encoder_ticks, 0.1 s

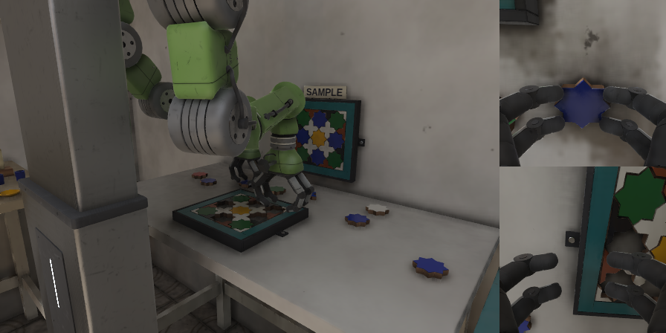R joints -18 -37 31 104 139 121 59, 294 -128 60, 0 1 -100, -12 99 1, 47, tips 18 -31 130, 18 31 130, -18 31 131, -18 -31 131. L joints -4 -4 33 59 34 -106 -52, 487 170 15, 0 0 -100, 0 100 0, 38, tips 18 27 130, 18 -27 130, -18 -27 130, -18 26 130. Torso joints 843. Base. Camera -310 -590 362, 70 66 -25, 68 -73 -1
1847,1627,2400,3233,3627,3428,2720,47,18,-31,130,18,31,130,-18,31,131,-18,-31,131,2004,2004,2423,2720,2433,837,1455,38,18,27,130,18,-27,130,-18,-27,130,-18,26,130,843,0,0,2048

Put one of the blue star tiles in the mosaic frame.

1952,1687,2424,3159,3610,3446,2558,47,18,-31,131,18,32,130,-18,32,131,-18,-32,131,2001,1986,2443,2742,2450,803,1474,23,18,23,128,18,-19,127,-18,-19,127,-18,19,127,843,0,0,2048
